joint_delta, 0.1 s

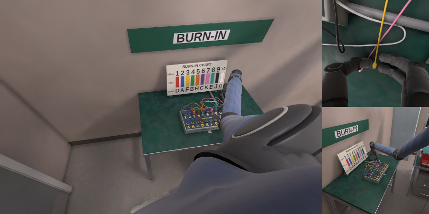R joints 20 34 51 49 2 -92 -44, 497 -1007 4, -9 4 -100, 96 -28 -10, 16, tips 0 -20 158, 15 18 160, -15 19 160. Torso joints 943. Base. Head -35 50. Camera 118 -55 954, 52 -36 -77, -57 -82 0

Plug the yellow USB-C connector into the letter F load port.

R500500500500500500500490t500505500i500495500m500495500 B500500500 E501500
